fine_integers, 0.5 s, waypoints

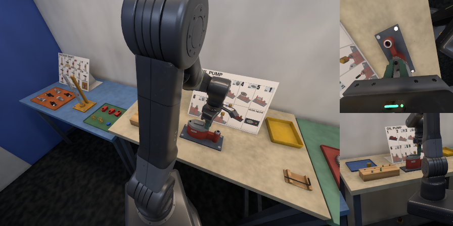R 279 -318 971, 0 0 -100, -55 83 0, 14. Camera -91 -22 1477, 70 -18 -69, -25 -97 0
27882,-31833,97104,9079,-30061,-20,1381

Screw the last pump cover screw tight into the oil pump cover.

27947,-31708,96973,23539,-20786,16,1371
